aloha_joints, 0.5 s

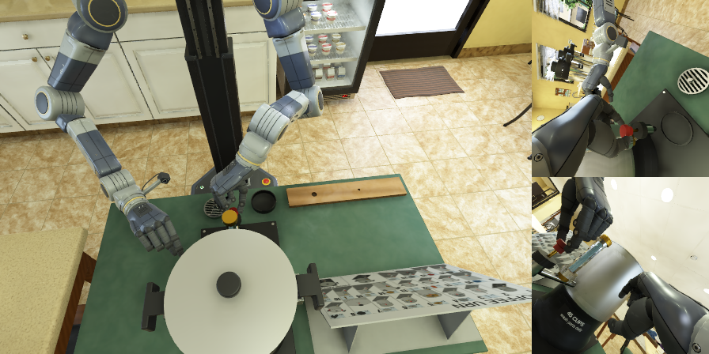R joints 63 43 -108 80 27 19 5, 570 -81 186, 68 41 -61, 40 50 77, 27, tips 15 18 124, 15 76 125, 6 43 74, -10 40 66, -22 39 60. L joints 39 24 -61 104 -140 73 117, 481 52 201, 46 4 -89, -10 99 0, 11, tips 14 -28 124, 16 -62 126, 7 -45 62, -10 -43 56, -22 -42 51. Torso joints 649. Base. Camera 830 113 807, -59 4 -81, 10 100 -2
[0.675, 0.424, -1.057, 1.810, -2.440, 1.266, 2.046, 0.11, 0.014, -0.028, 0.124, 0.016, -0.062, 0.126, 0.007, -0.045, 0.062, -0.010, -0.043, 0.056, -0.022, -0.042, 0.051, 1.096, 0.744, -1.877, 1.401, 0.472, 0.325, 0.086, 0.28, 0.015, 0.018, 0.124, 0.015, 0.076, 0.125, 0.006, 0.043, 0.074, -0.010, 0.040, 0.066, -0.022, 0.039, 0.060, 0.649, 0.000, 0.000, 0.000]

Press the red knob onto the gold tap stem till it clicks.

[0.678, 0.418, -1.059, 1.804, -2.442, 1.261, 2.038, 0.17, 0.015, -0.024, 0.124, 0.015, -0.066, 0.126, 0.007, -0.045, 0.062, -0.010, -0.043, 0.056, -0.021, -0.042, 0.051, 1.094, 0.744, -1.877, 1.398, 0.472, 0.326, 0.087, 0.28, 0.015, 0.017, 0.124, 0.015, 0.076, 0.125, 0.006, 0.043, 0.073, -0.010, 0.040, 0.066, -0.022, 0.040, 0.059, 0.649, 0.000, 0.000, 0.000]
